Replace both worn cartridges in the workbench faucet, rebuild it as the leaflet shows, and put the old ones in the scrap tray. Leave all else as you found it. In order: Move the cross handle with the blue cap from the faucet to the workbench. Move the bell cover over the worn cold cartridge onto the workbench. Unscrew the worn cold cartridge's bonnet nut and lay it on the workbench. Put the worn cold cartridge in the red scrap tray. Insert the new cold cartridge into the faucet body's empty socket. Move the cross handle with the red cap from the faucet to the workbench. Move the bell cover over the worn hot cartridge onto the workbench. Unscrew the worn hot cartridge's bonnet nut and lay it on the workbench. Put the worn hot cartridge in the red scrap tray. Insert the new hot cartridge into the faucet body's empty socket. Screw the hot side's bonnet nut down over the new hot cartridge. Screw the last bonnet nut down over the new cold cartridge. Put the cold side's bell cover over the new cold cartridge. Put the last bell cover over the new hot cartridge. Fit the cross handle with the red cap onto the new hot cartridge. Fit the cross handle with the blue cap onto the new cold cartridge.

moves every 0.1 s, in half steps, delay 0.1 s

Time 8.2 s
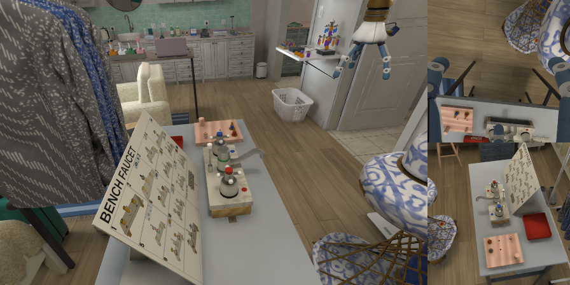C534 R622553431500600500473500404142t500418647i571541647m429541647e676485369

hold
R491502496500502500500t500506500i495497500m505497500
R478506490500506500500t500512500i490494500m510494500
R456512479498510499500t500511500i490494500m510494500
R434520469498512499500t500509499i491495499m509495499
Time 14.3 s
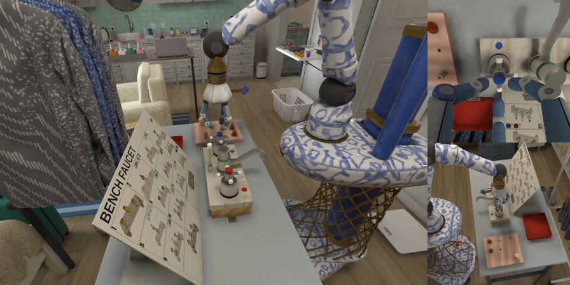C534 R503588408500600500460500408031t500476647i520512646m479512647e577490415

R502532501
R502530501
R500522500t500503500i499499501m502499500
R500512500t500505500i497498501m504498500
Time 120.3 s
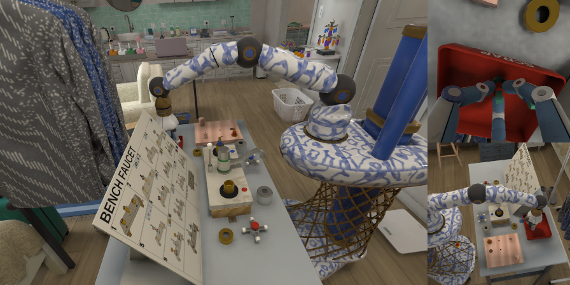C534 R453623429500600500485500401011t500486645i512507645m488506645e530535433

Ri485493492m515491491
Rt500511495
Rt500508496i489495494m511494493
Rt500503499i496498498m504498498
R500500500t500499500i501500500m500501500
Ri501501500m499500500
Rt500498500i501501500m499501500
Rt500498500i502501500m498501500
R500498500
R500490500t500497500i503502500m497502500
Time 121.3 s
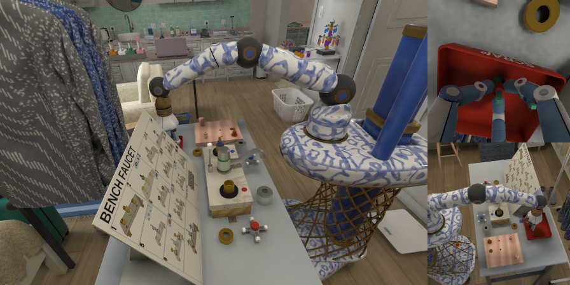C534 R452623429500600500485500401016t500484646i515508645m486508645e530535433

R500480500t500496500m496502500
R502466501500502500500t500496500i503502501m496502501
R503454502500506500500m497502501
R515454506500508500500t500498501
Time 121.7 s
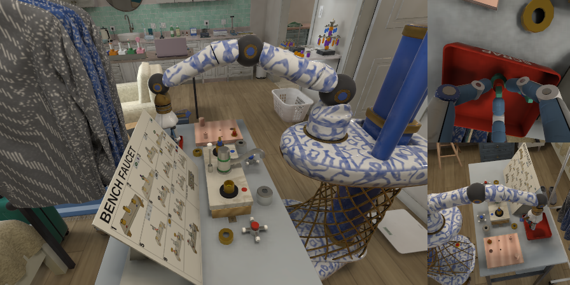C534 R453619429500600500484500401025t500479646i518510645m483510645e531533433

R532462510500508500500
R558472519500508500500
R581484527500508500500
R593490531500508500500
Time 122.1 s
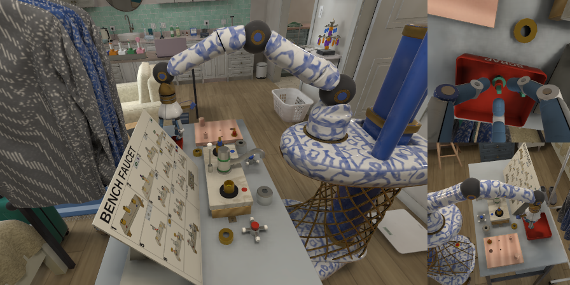C534 R460611432500600500478500402028t500477647i519511646m481511646e537522435

R597494532500508500500i501501500
R597496532500508497500
R597498532500508497500
R597500532500508497500
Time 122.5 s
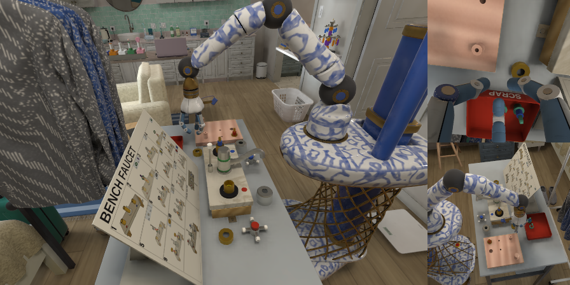C534 R478610438499600500473500404028t500477647i519511646m481511646e552506438

R597500532500508497500
R595502532500508497500
R595502532501508498500
R591502530501508498500
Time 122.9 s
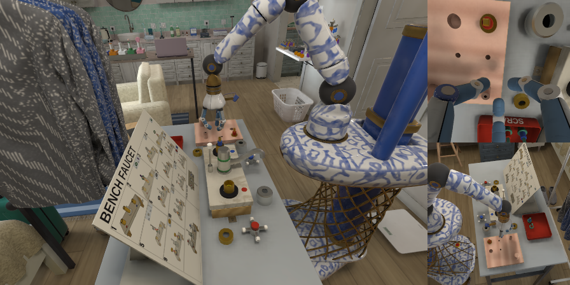C534 R501610446499600500466499406029t500477647i520511646m481511646e566496439

R584502527500506497500
R561502521500506497500
R537502514500506497500
R515500506
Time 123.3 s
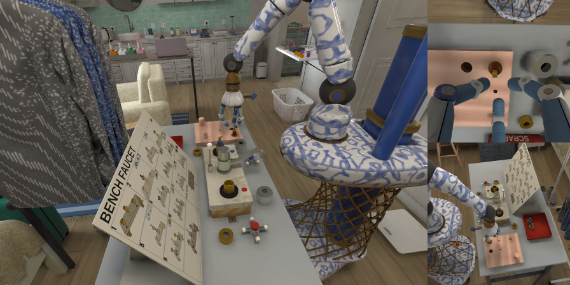C534 R519610452499600500461500408029t500477647i520512646m481511646e577490439

hold
R500500500
hold
hold
R495504504
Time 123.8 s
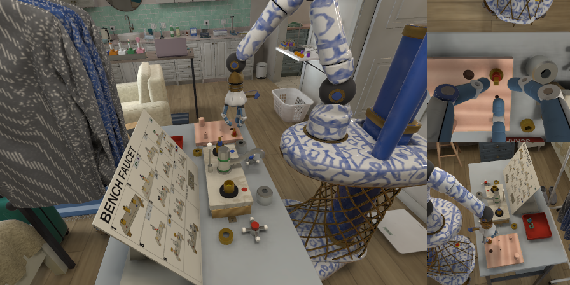C534 R521610453500600500460500408029t500477647i520512646m481511646e577490439

R493510507
R494526505
R498540503
R500540500
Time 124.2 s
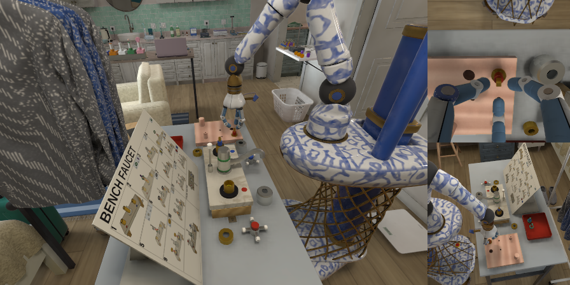C534 R520613454500600500460500409029t500477647i520512646m481511646e575491440

R500530500
R500524500
R501520498t500504499i498499500m502499500
R500512500t500506499i493496500m507496500
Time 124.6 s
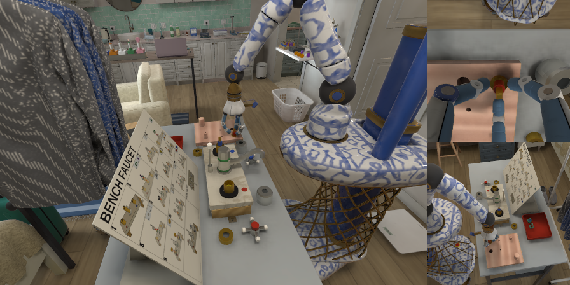C534 R520621454501600500460500408029t500477647i520511646m481511646e569494443

R500504500t500505500i491495501m504498501
Rt500504500i496498500m504498500
Rt500504500i496498500m504498500
Rt500501500i497498499m502499499
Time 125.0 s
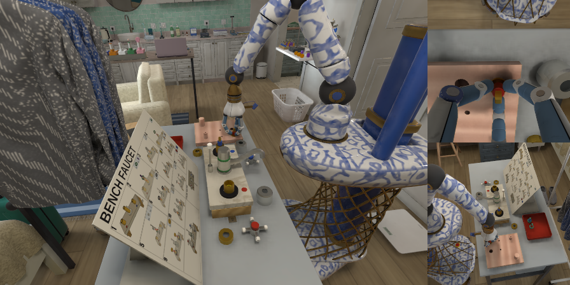C534 R520622454500600500460500408016t500484647i513508647m486508647e568495443

Rt500504498i492495496m507496496
Rt500508495i487492492m512493493
Rt500510495i486492492m513493493
R500498500
R500488500i488493493
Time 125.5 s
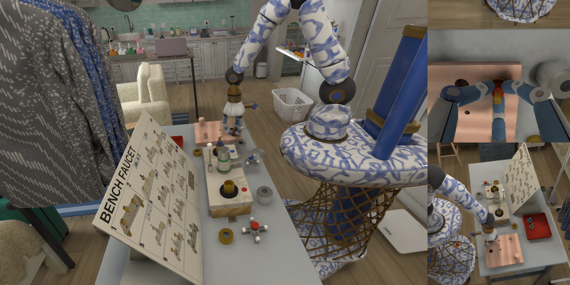C534 R520623454500600500460500408012t500485646i511507646m488507646e568495443

R500472500
R501450496
R498432486
R496422463t500510495i486492492m513492492
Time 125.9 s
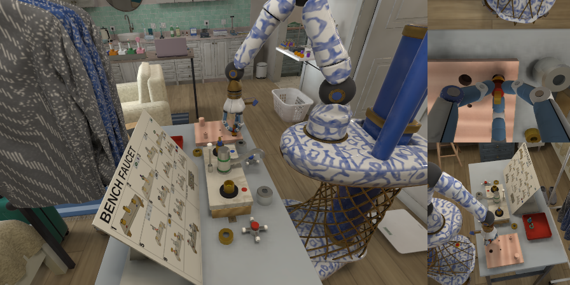C534 R520616453500600500460500408012t500485646i511507646m488507646e573492441

R494422439500500500500t500512494i484491490m515491491
R490428420t500513493i483490489m517490489
R490438413
R489446407
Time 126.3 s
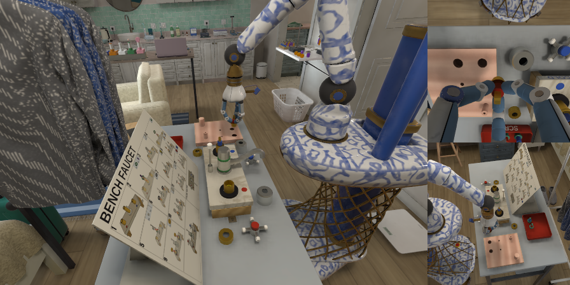C534 R519601444500600500460500409012t500485646i511506646m488507646e583487433

R489454404
R488458399
R486464398
R488470399500502500500
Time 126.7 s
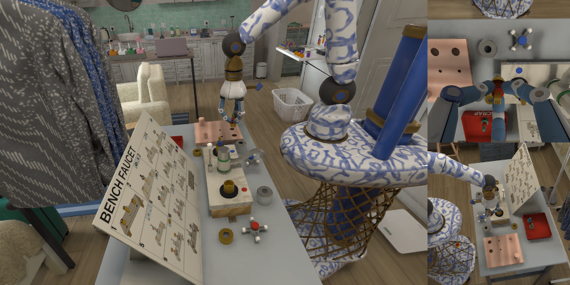C534 R516589420500600500460500409011t500485645i511506646m488507646e587486428

R487474396
R487480393
R487484393
R487492393
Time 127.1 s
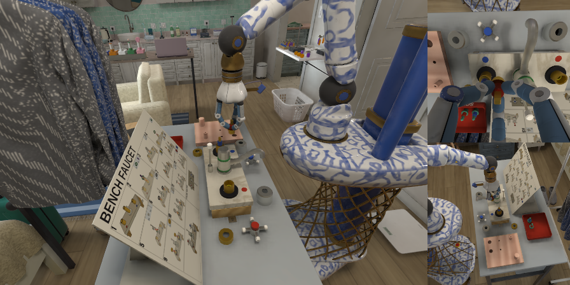C534 R514583399500600501459501409011t500485645i511506646m488507646e583487424

R487502393
R489516394
R489528400
R491548418
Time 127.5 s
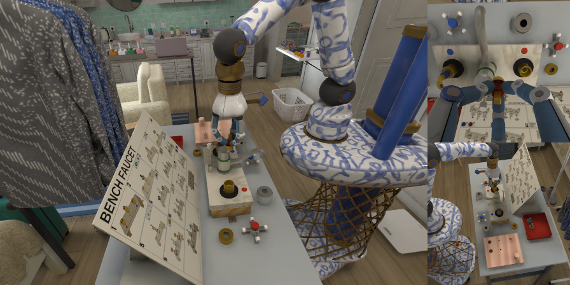C534 R511584373500600501459501409011t500485645i511506646m488507646e573491417

R492564438
R494558467
R498542489
R500520500
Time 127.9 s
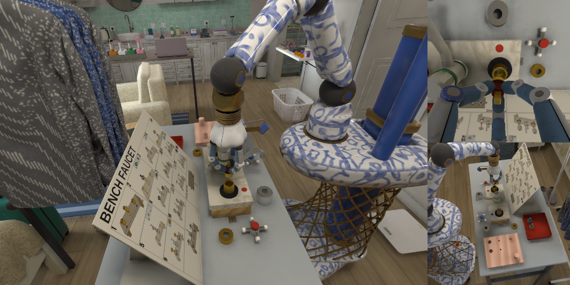C534 R510596358500600501459501409011t500485645i511506646m488507646e563498409

hold
R500500503
hold
R500500500i484489490
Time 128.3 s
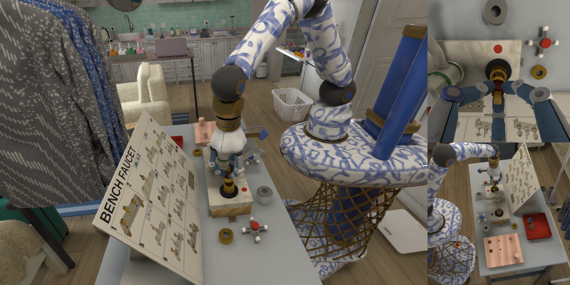C534 R510598358500600500459500409011t500485645i511506646m488507646e562499409

R500504500500496500500
R502508501500492500500
R503510500500492500500
R501510498
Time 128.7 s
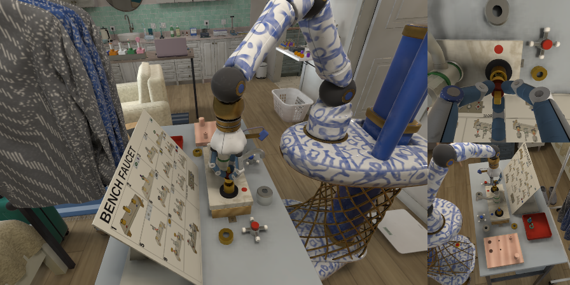C534 R510599358500600500461500408011t500485645i511506646m488507646e562499409

R500510500
R502510501
R502510501
R500510500
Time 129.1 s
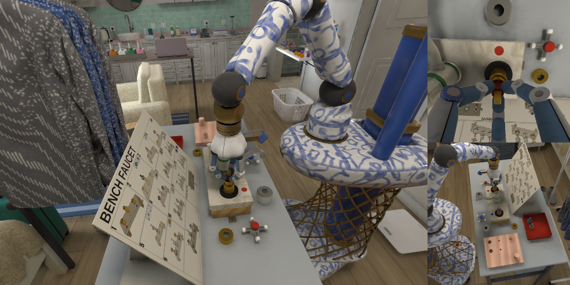C534 R510602358500600500463500407011t500485645i511506646m488507646e561499409

R500512500
R500514500
R500514500
R500516500
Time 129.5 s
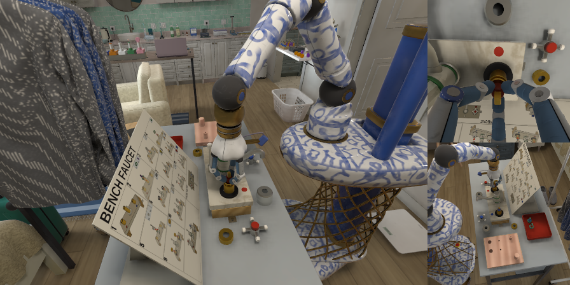C534 R510604358500600500463500407011t500485645i511506646m488507645e560500408

R500518500
R500518500i484489489m516490490
R499518502
R500522503
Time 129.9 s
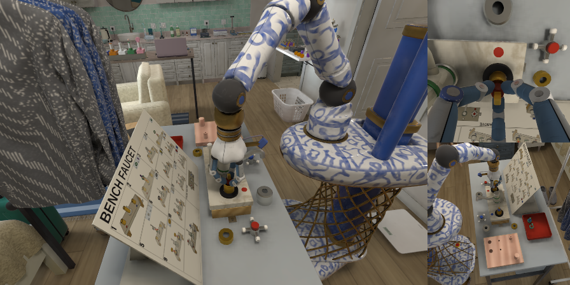C534 R510605358500600500463500407011t500485645i511506645m488506645e560501408

R500526503i483491490m517491490
R499528502
hold
hold
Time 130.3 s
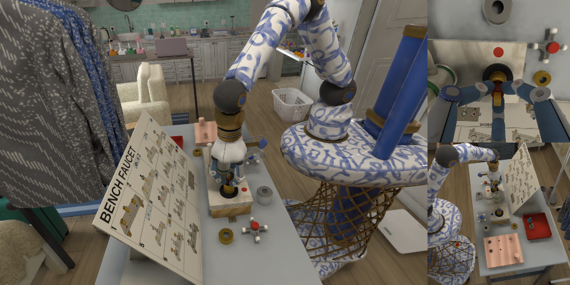C534 R510606358499600500463499407011t500485645i511506644m488506644e559501408

R500514503t500508497i489494495m510495495
R500502503t500501499i498499499m502499499
R500502500t500499500i501500500m499500500
R500502500t500498500
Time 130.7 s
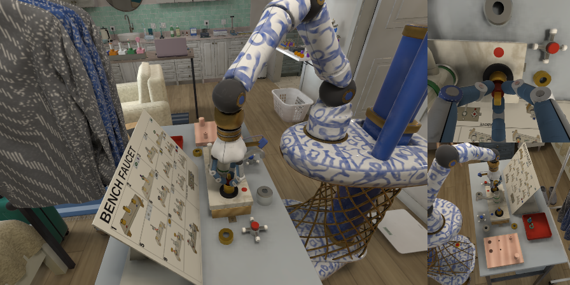C534 R510605358500600500463500407014t500484645i512507645m487507645e560501408

Rt500498500i501500500m499500500
Rt500501500i499499500m501499500
R500492503500496500500t500496500i504502500m496502500
R500480503500490500500t500489501i514508501m488507501
R500460500500470500500t500484501i520512500m483511500
R499444494500448500500t500489501i514508501m488508501
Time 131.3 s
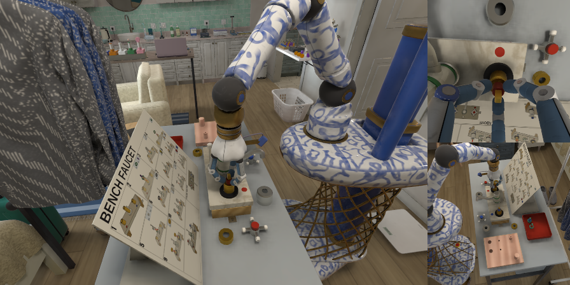C534 R510604358500600500465500406019t500481645i514508645m485508645e560500409

R496448478500434500500i506504501m494504501
R493466454500428500500
R490500427501422498500t500499500
R489532412500420500500
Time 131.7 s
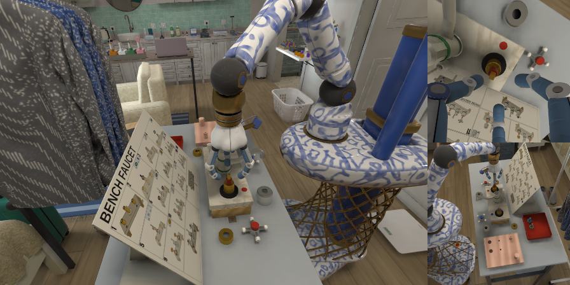C534 R510594355500600500505500400051t500467646i530517647m471517646e560500410

R489560414498420499500
R490578427498422499500
R493588447499424502500
R496590463498426503500
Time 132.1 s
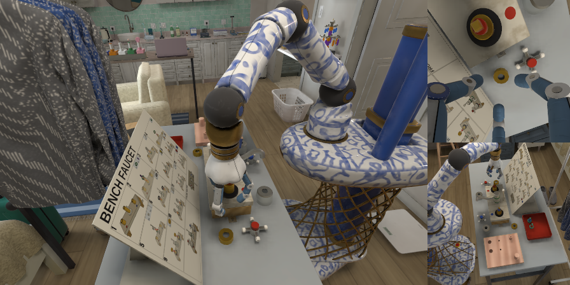C534 R507605335501600501567500426051t500467646i529517647m471517647e548514400

R498572479496432502500
R499548492497442500500
R501522498499466502500
hold
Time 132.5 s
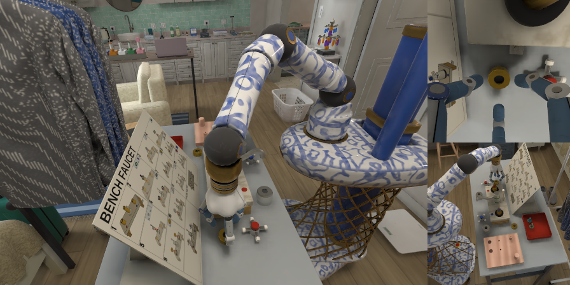C534 R506620330501600500595499468051t500467646i529517647m471517647e542524396

hold
R499500502
hold
hold
R498506499
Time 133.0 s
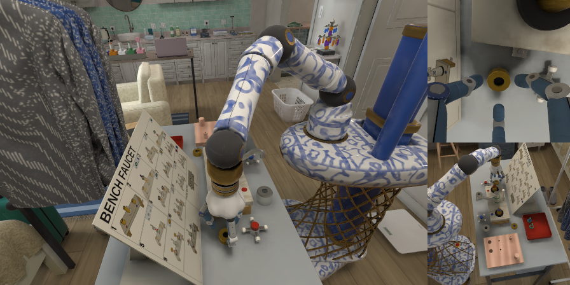C534 R507621330500600500596500472051t500467646i529517647m471517647e542524396

R498514499
R500524500
R500530500
R500526500
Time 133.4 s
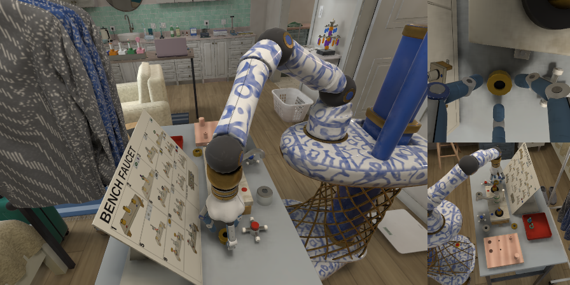C534 R506625330500600500596500472051t500467646i529517647m471517647e541526396

R500520500t500502500i497498500m503499500
R502512501t500508500i495497500m505497500
Rt500509500
R500500500t500504500i495497500m504497500
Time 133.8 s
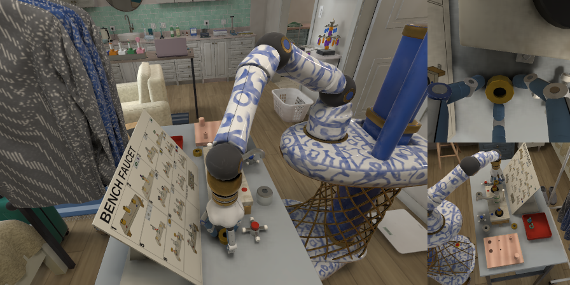C534 R506629330500600500596500472043t500471646i526515647m474515647e540528395

Rt500503500i495497500m505497500
Ri497498499m503499499
Rt500506498i494496497m506497497
Rt500509496i490494495m510495495
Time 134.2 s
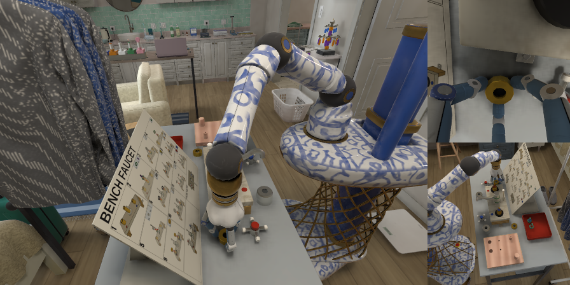C534 R506629330500600500596500472038t500474647i524514647m476513647e540528395

Rt500509496i489493495m511494495
hold
R500490500
R500478500500498500500
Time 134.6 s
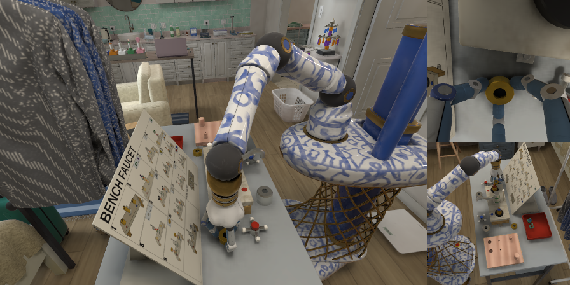C534 R506629330500600500596500472035t500476646i523513646m477513646e540528395

R500460503500486500500
R499442504500472500500
R502424511500460500500t500509496i487492494m512493495
R503414519501452498500t500511496i486491494m513492495
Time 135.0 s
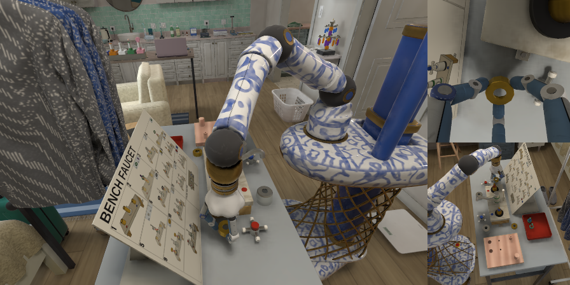C534 R506621330500600500599500483035t500476646i523513646m477513646e541524397

R504410532501446498500t500512496i484490493m515491494
R507416546500444500500
R508428562500442500500t500512495m515492493
R509442575501442498500i485491493
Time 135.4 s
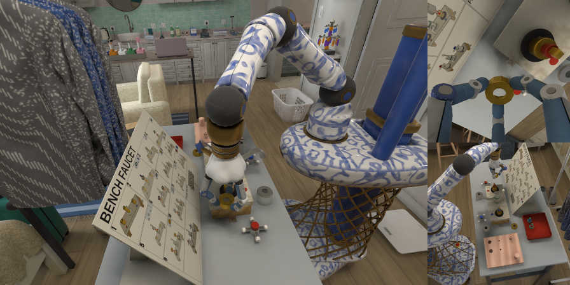C534 R507600338499600500596501527035t500476646i523513646m477512646e545515406

R510462580501444498500
R511478578501446498500
R508494559501450498500
R505506535501458498500
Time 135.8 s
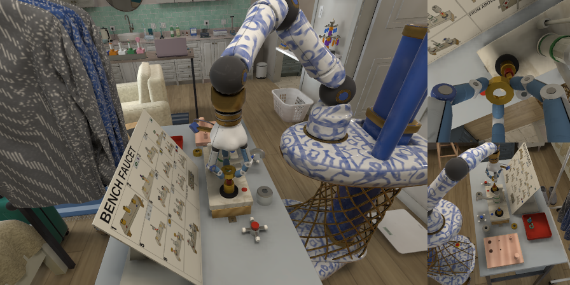C534 R509592355500600500576501564035t500476646i522513646m477512646e550507422

R501506516501476498500
hold
Ri486490493
R501500498500500500500
R500502500
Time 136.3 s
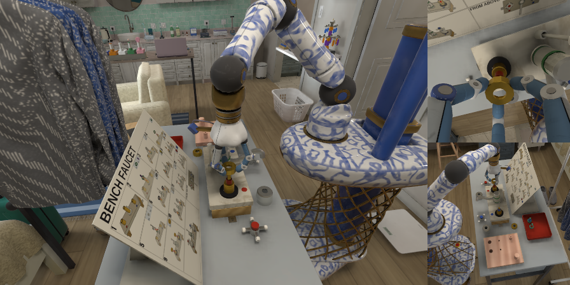C534 R510593358500600500566500575035t500476646i523513646m477512646e550506426

R500506500
R502514501
R502526501
R499536502
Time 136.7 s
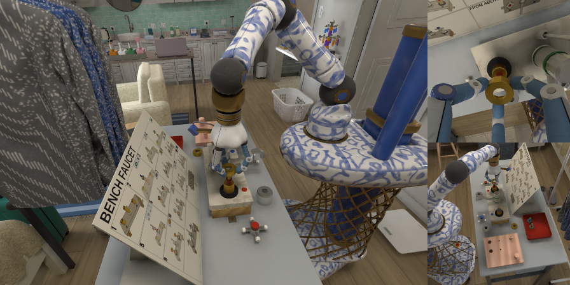C534 R510594358500600500566500576035t500476646i523513646m477512646e549507426

R497536500
R500532500
R503526500
R500518500
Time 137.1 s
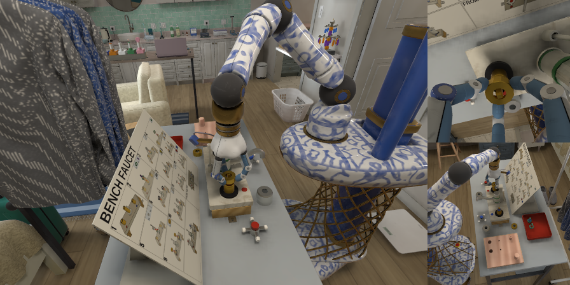C534 R510603358500600500566500575035t500476646i523513646m477512646e546509425

R500516500
R500516500
hold
hold
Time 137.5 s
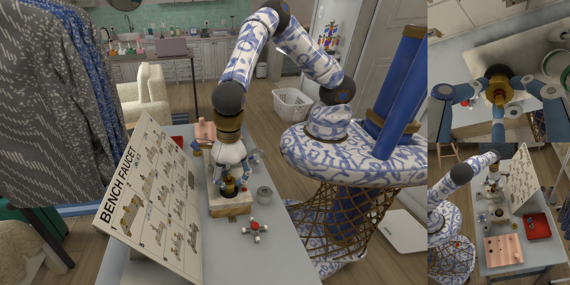C534 R510607358500600500566500575035t500476646i523513646m477512646e545511425

hold
R500504500500544500500
R499504502500590500500
R502502501500606500500
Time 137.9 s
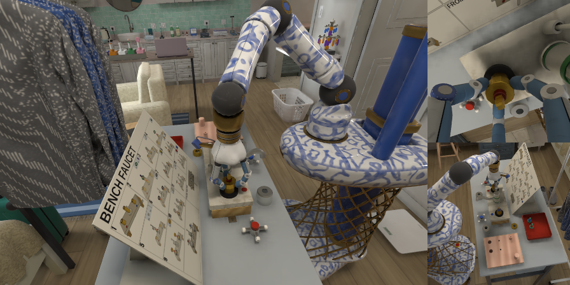C534 R510607358500600500575500566035t500476646i523513646m478513646e546510424

R502504501500608500500
R500504500500608500500
R502502501501608498500
R502504501501608498500
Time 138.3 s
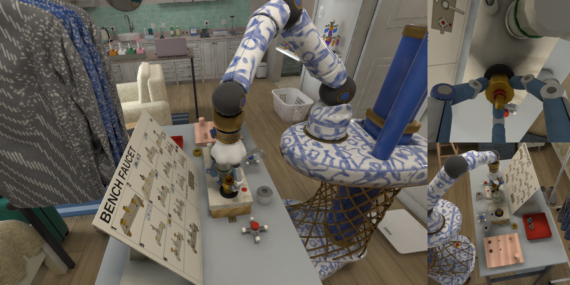C534 R510607358500600500598500482035t500476646i524512646m478512645e551506419

R502504501500608500500
R502502501500608500500m513492494
R501504498501608498500
R501504498501608498500
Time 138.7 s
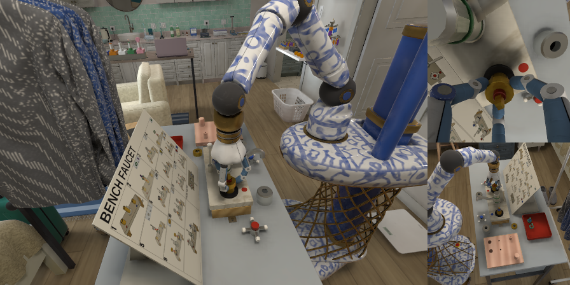C534 R510607358500600500555500417035t500476646i523512646m478512645e555503413

R501502498500608500500
R501504498500608500500
R501504498500608500500
R501502498500606500500
